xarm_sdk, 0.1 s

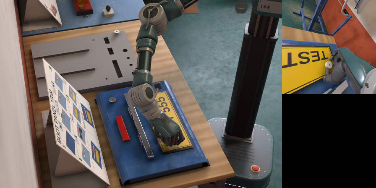R 570 -279 47, 3 0 -100, 20 98 0, 19, tips 17 24 107, 17 71 108, 7 43 74, -10 40 66, -21 39 59. Base. Camera 1623 -111 1271, -71 -18 -68, -26 97 1
arm.set_servo_cartesian([570.4, -278.6, 46.5, 179.7, 1.9, 168.6])
arm.set_gripper_position(164)
arm.move_thumb(16.8, 23.6, 106.8)
arm.move_index(16.6, 71.1, 108.2)
arm.move_middle(6.7, 43.2, 73.6)
arm.move_ring(-9.5, 40.1, 66.1)
arm.move_little(-21.3, 38.8, 59.2)
base.move(0.0, 0.0, 0.0)

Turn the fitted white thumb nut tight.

arm.set_servo_cartesian([570.8, -278.5, 46.3, 179.8, 1.8, 168.6])
arm.set_gripper_position(118)
arm.move_thumb(17.8, 28.6, 106.7)
arm.move_index(17.7, 65.1, 108.2)
arm.move_middle(6.6, 44.0, 73.1)
arm.move_ring(-9.5, 40.1, 66.2)
arm.move_little(-21.1, 38.8, 59.3)
base.move(-0.1, 0.1, 0.0)
